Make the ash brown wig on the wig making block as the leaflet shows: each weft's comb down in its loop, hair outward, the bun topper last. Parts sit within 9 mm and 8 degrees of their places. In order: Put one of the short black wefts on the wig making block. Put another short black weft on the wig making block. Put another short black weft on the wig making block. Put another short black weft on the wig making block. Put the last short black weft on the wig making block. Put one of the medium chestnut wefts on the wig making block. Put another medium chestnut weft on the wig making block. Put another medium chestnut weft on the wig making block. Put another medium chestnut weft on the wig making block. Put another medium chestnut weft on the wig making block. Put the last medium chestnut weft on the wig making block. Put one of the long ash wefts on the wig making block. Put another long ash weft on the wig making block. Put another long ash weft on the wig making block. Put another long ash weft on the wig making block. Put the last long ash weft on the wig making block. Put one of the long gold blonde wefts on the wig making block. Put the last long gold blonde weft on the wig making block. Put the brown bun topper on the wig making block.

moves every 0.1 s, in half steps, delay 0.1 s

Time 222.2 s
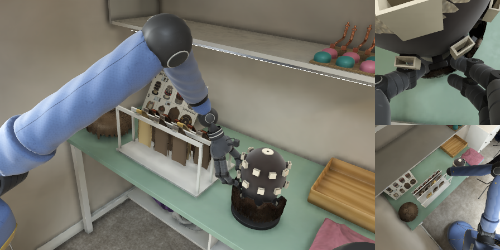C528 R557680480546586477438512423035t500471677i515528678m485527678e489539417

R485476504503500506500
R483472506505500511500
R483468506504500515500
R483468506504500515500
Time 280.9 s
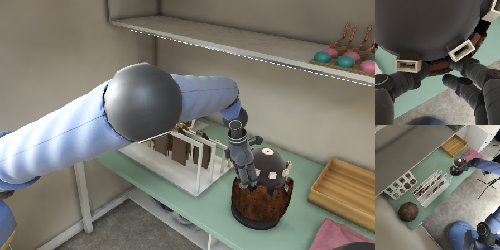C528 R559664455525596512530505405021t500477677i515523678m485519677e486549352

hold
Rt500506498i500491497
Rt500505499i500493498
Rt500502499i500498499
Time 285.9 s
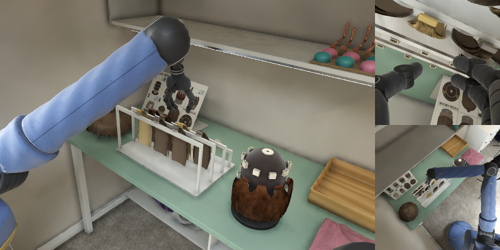C528 R497647563511598517409503542044t500466677i515532678m485532678e488545441

R446522582513550510500e497536572
R449522574513546508500e498538566
R458520559511540507500
R466518548509532507500
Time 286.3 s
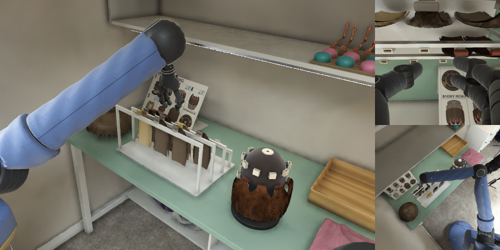C528 R487653581511597520431493572044t500466677i515532678m485532678e485550456

R474514535507524505500
R479510526506516503500
R486502512504508500500
R496498503
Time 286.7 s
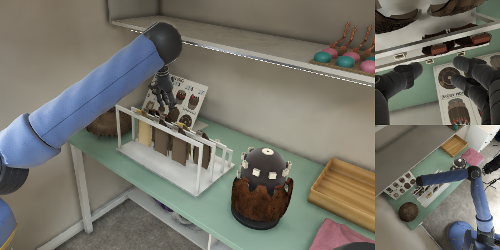C528 R482657588512597522444488582044t500466677i515532678m485532678e484552461

R498496498502500500500
hold
R498500498t500503500i500497500m500497500
R498512498t500504499i500497499m500498500
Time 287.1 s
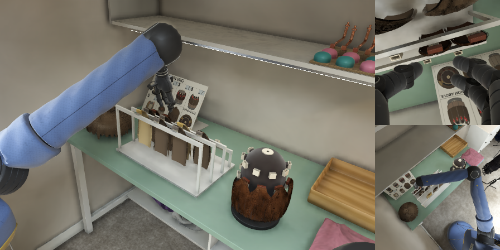C528 R482657588511597523445487582044t500466677i515532678m485532678e484552461

R497526496t500503500i500497500m500497500
R497534496t500503500
R496534498500498500500t500505499i500496499m500496499
R498530498t500500499i500499500m500499500
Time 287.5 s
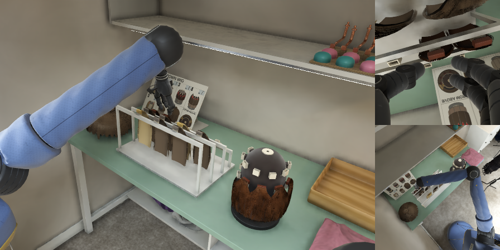C528 R481663588512597522445488582037t500470677i515529678m485530678e485555462

R498524498t500499500
R496518498
R496512498i500501500
hold
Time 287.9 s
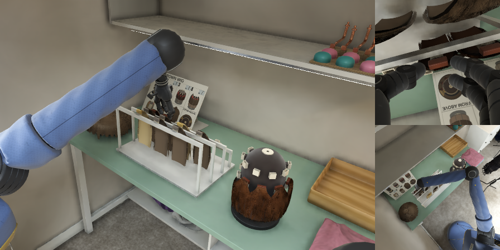C528 R481669588511597522444488582036t500470676i515528678m485529678e486557463

Rt500499500
Rt500503500i500496500m500496500
Rt500504500
Ri500495500m500495500
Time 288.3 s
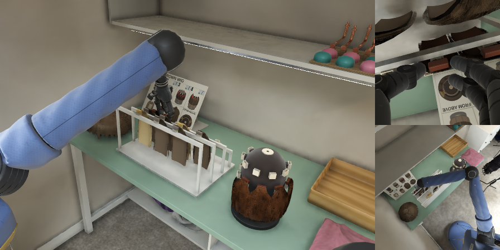C528 R481670588511597522444488582031t500473676i515526678m485526678e486557463

Rt500504500i500495500m500495500
Rt500504500i500495500m500496500
Rt500501500i500499500m500500499
Rt500502499i500498499m500499499
Rt500504498i500497498m500499499
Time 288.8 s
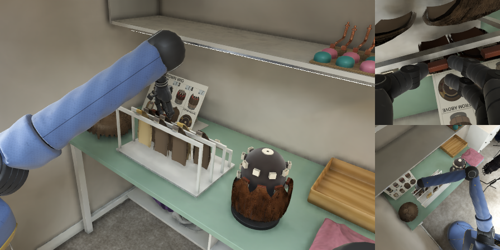C528 R481670588511597523444487582025t500476677i515524678m485522677e486557463

Rt500505498i500495498m500497499
Rm500497500
Rt500504499i500495499
hold
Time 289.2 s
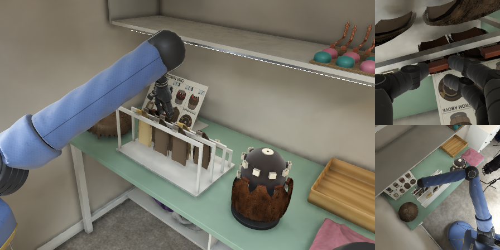C528 R481670588511597523444487582022t500477676i515524678m485520677e486557463

hold
Rt500504499i500494499m500499500
hold
Rt500505499i500493498
Rm500499500
Rm500498500
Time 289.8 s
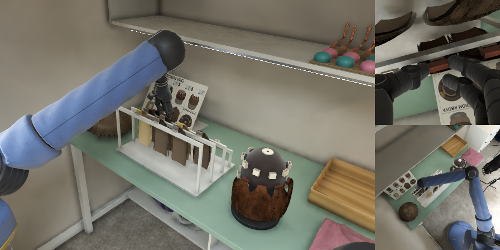C528 R481670588511597523444487582021t500477676i515524678m485518677e486557463

Rt500506498i500492498
hold
R496494498m500499499
R496486498t500507498
